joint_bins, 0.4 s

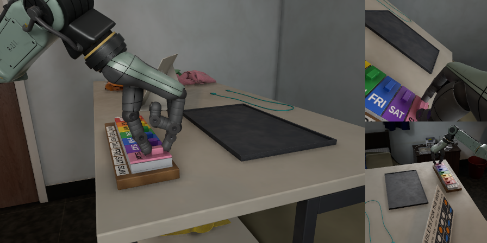R joints 49 11 100 29 -87 -49, 495 -308 59, 1 0 -100, 100 8 1, 7, tips 20 37 149, 22 72 150, 8 54 76, -14 52 68. Torso joints 699. Base. Camera 449 -745 230, 20 94 -29, 98 -22 -3

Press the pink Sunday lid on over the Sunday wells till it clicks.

128 128 131 128 126 129 17 127 115 131 127 140 132 128 128 128 128 128 128 129 128 128 128
